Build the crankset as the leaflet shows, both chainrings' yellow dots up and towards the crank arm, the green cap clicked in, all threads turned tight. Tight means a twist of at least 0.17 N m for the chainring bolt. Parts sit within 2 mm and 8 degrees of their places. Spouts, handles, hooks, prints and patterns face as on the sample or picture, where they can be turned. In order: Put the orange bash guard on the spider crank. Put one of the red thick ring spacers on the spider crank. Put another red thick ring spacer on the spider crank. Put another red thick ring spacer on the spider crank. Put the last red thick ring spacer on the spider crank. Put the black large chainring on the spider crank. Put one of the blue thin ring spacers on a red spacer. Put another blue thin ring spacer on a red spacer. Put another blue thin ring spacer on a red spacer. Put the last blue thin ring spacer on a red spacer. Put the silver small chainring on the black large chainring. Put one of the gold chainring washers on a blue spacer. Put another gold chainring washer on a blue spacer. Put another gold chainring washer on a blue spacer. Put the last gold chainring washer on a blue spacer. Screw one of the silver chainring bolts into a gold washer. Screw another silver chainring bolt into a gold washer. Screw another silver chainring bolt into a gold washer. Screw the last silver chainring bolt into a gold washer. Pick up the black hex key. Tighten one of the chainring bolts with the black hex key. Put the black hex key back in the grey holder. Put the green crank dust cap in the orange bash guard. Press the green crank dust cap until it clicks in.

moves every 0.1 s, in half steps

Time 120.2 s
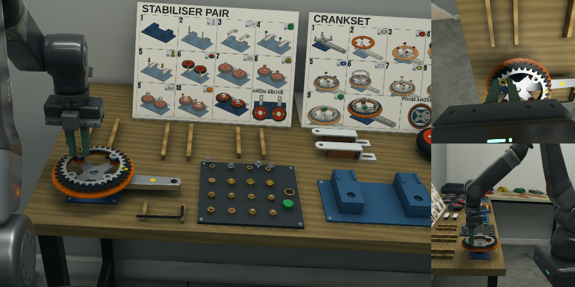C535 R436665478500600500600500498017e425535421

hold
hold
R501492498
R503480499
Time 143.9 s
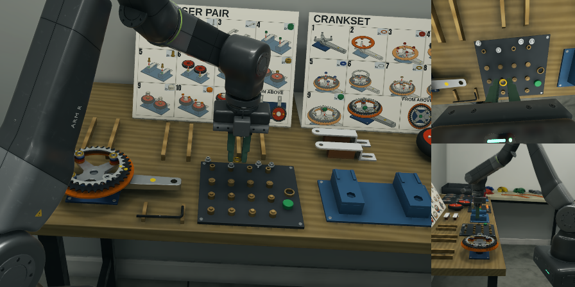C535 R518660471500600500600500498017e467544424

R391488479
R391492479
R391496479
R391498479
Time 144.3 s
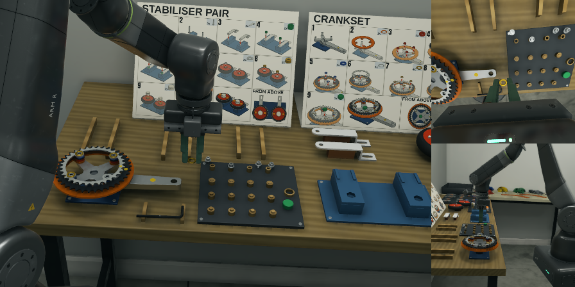C535 R494659467500600500600500498017e453536417

R389498478
R390498476
R392500477
R393500479
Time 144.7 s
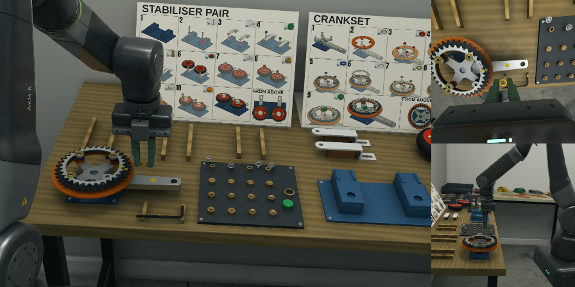C535 R473659463500600500600500498017e441531410

R403502480
R419506484
R447510489
R474512496
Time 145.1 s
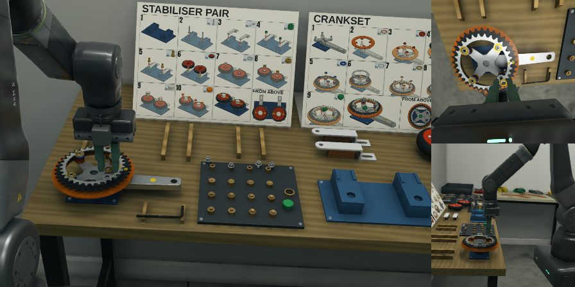C535 R455661459500600500600500498017e433529407

R492508499
R498504499
hold
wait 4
R500500500
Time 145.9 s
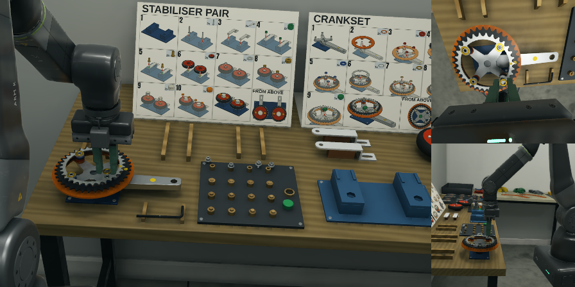C535 R454662459500600500600500498017e433529408

hold
hold
hold
R500506500
R500514500
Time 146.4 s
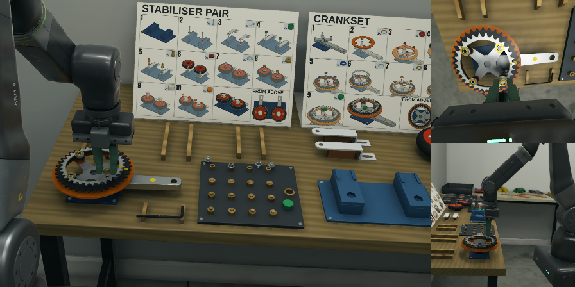C535 R454662459500600500600500498017e433529409

R500516500
R501512498
R499506497
R499502497
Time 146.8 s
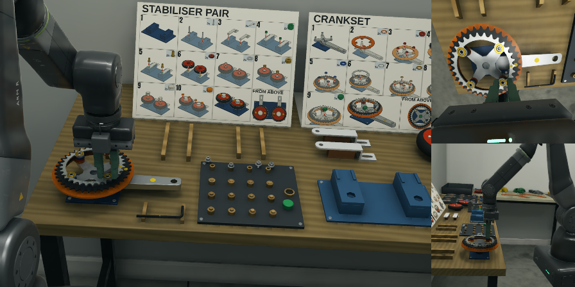C535 R454665460500600500600500498017e434530411

hold
hold
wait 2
R501498498
R498496499
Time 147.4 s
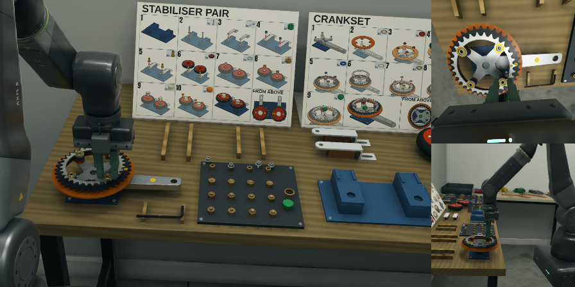C535 R454665459500600500600500498017e434530411

R498498499
hold
R499502497
hold
